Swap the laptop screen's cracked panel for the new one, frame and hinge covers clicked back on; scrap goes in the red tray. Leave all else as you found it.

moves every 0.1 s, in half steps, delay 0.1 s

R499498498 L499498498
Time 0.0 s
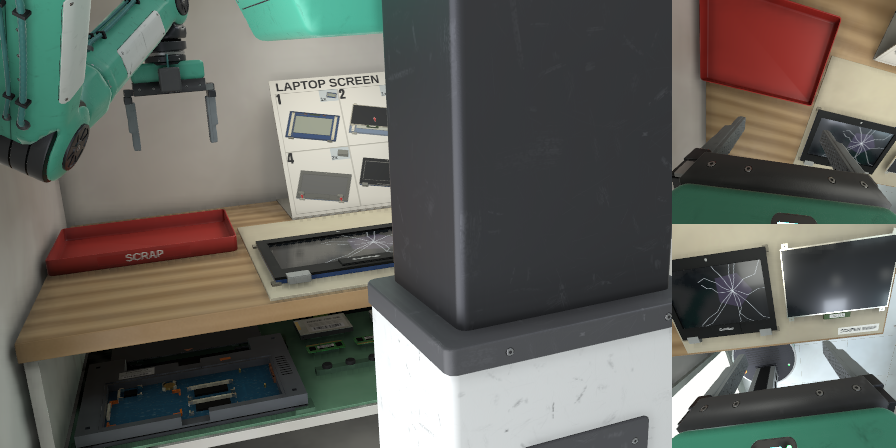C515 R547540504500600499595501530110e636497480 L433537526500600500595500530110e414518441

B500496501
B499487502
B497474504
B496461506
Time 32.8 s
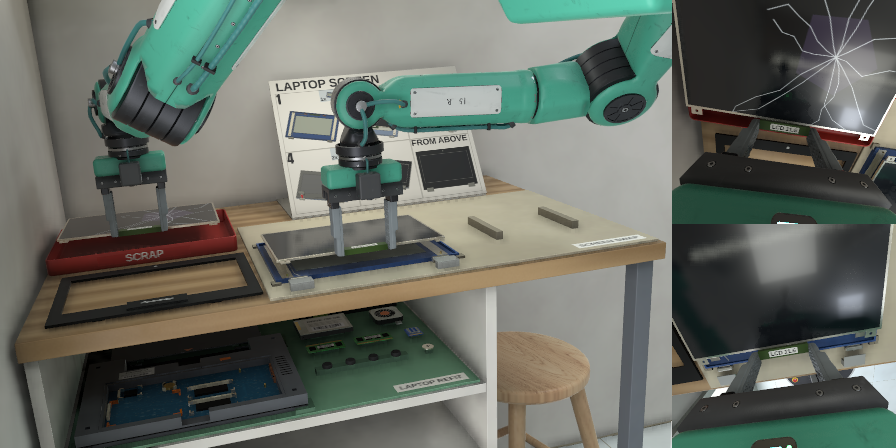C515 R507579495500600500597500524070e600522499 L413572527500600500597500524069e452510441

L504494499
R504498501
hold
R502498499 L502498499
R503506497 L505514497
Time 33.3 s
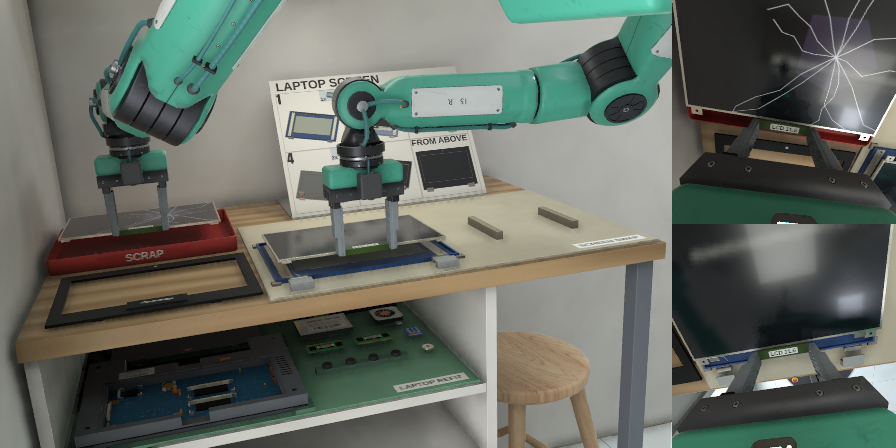C515 R507579495500600500597500524070e600522499 L414572527500600500597500524069e452510442

R503516497 L507530498
R502516499 L505538497
R501510498 L502534499
R501508498 L502526499
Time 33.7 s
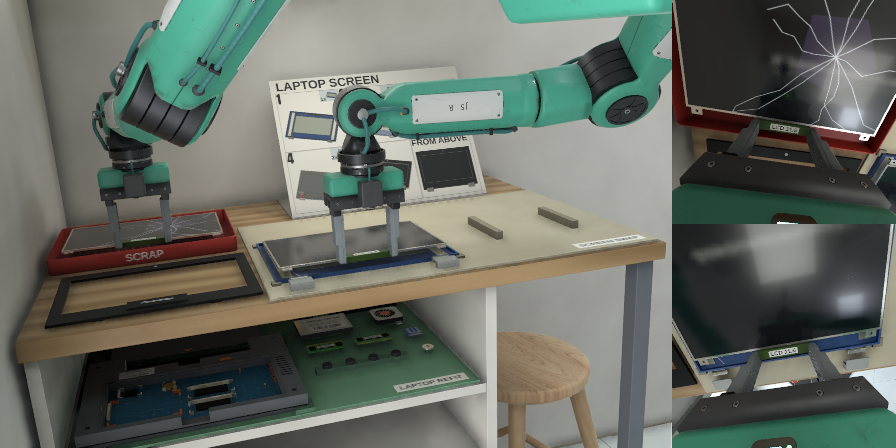C515 R507582495500600500597500524070e600522498 L414579527500600500597500524069e454511443

R502508499 L504516499
R504504499500500500500 L504506499
hold
hold
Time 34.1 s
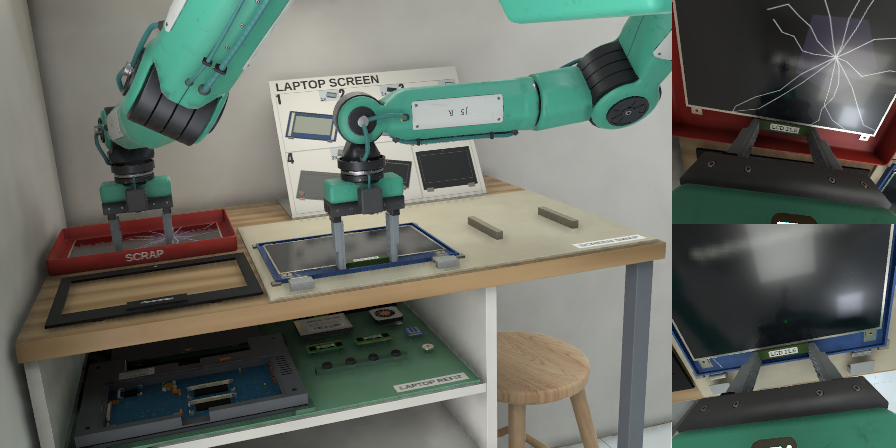C515 R507584494500600500597500523070e600523498 L414583527501600500597499524069e455511444

hold
R502500499500500500516 L501500496499500502516
hold
R502498499
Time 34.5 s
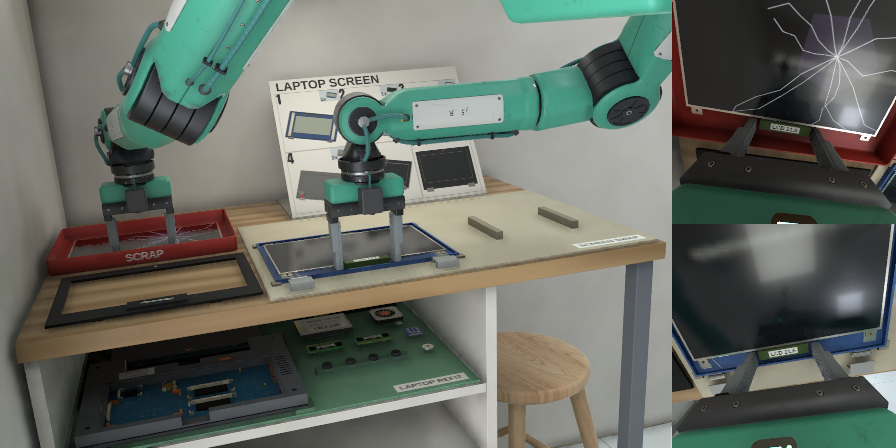C515 R507584495500600500597500523086e600523498 L414584527501600500597499524086e455511444

hold
R502488501 L502486499
R502472501 L502466499
R502454507 L507448488
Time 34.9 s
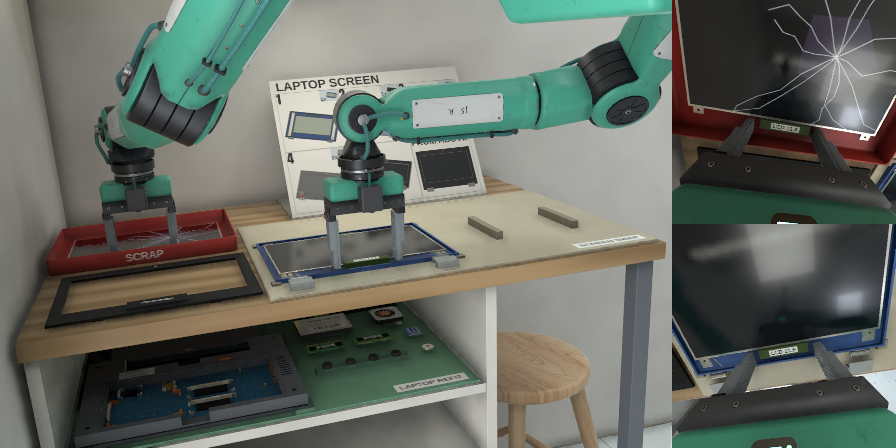C515 R507583495500600500597500523086e600523498 L414582527500600500597500524085e455511444

R504440524e499482520 L515438467
R505444549500500500460e501478525 L520448439500500500512
R507468572500500500460e501474527 L527474416
R508488585500500500460e501474527 L533498401
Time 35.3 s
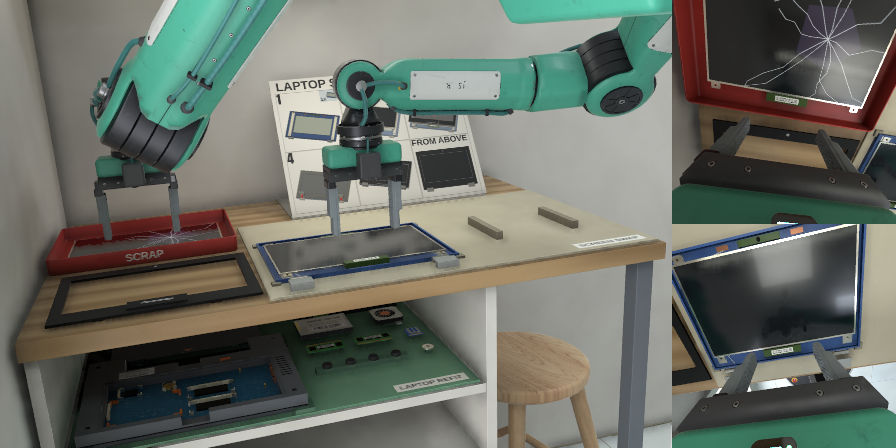C515 R507572503500600500597500523071e600519502 L417571518499600501597500524097e451516432

R507494589500500500460e498474524 L536506396
R507494589500498500460e494472523 L535504393
R507494589500498500479e492470523 L534504395
R507496589e488472520 L534504395
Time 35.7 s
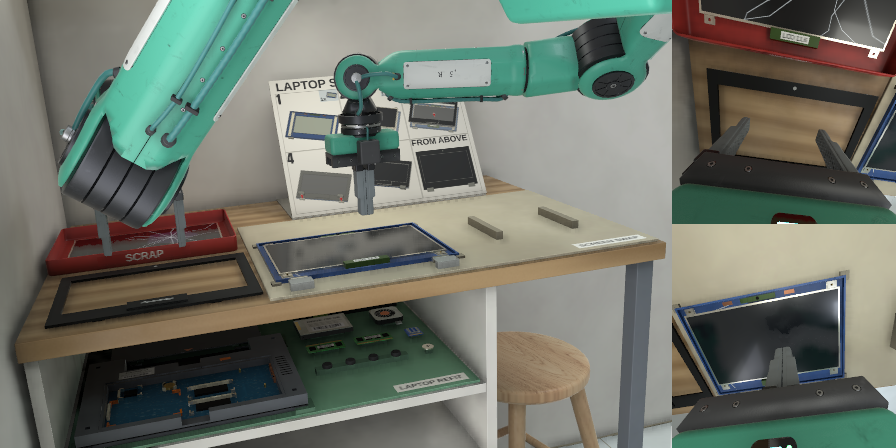C515 R508571522500600499597500524000e601513508 L424572496499600501597501524097e449524408

R507496589e485472517 L534504397
R506494578 L531504409
R505494559 L526502428499498498500
R504496538 L517502453
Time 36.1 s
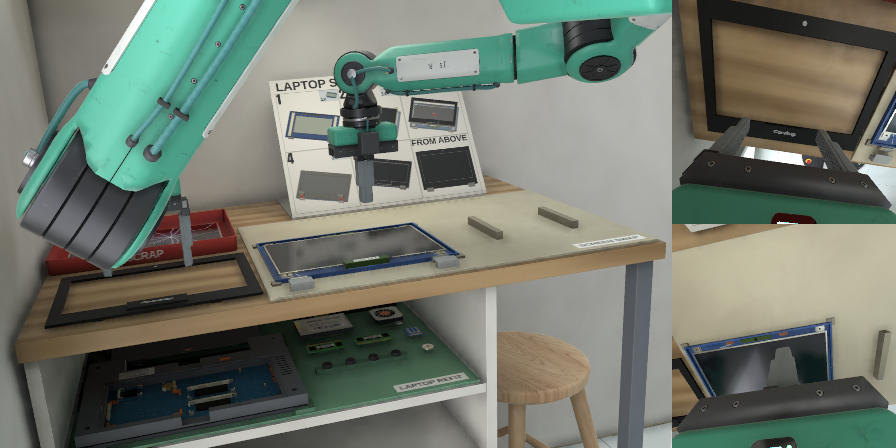C515 R509570541500600499597500524000e598507512 L430573475499600501597500524097e450527386

R504498516 L508500479
hold
L502498499
hold
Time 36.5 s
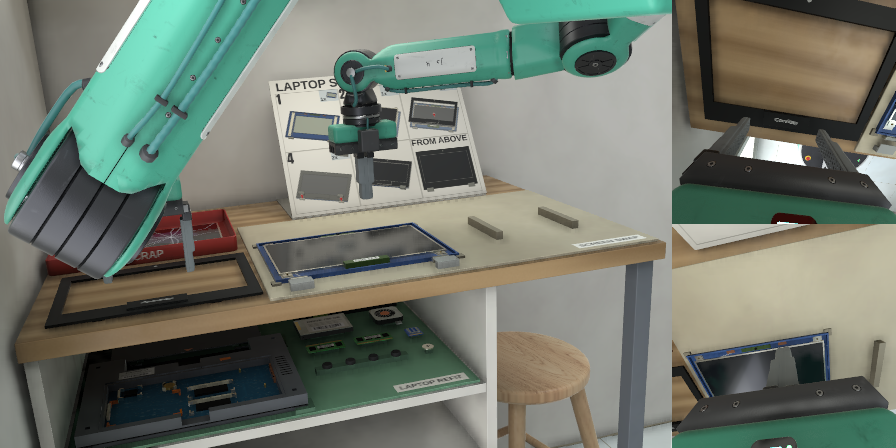C515 R510570544500600500597500524000e597505513 L431573471500600500597500525097e450527380

R502498499
hold
L501498498
hold
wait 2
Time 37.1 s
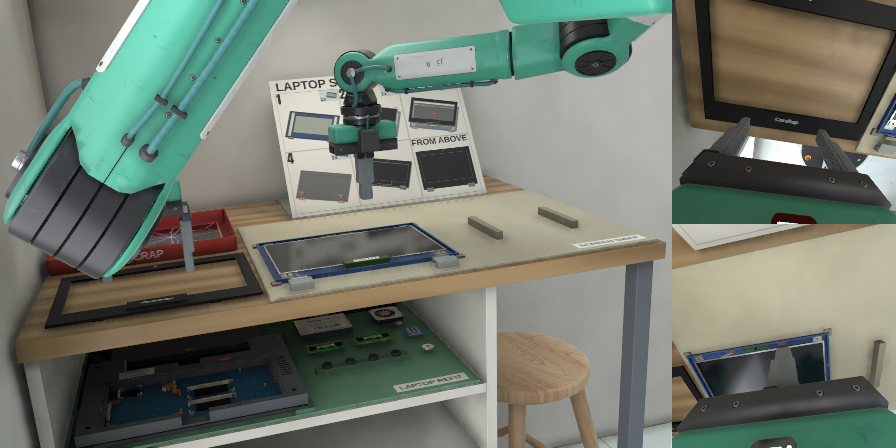C515 R510570544500600500597500524000e597505513 L431573471500600500597500525097e450527380

L524500504
L543500509502500501500
L553500512503498503500
L549500511
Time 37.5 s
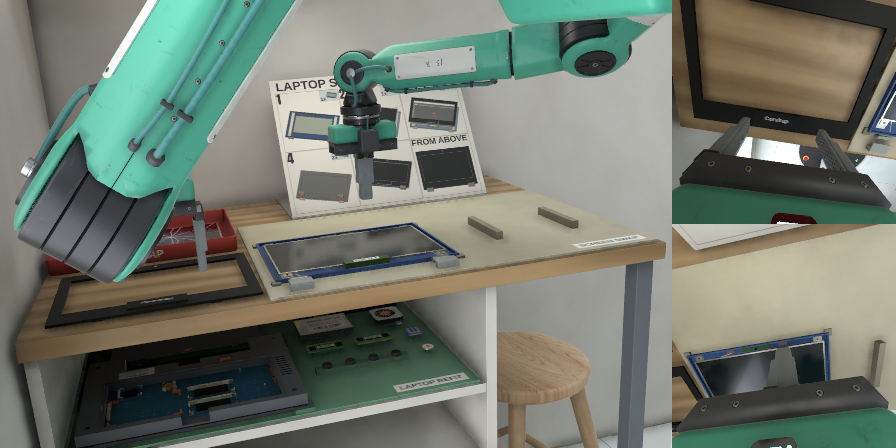C515 R510570544500600500597500524000e597505513 L437574473500600501597500525097e452528380

L531500508502500501500
hold
hold
hold
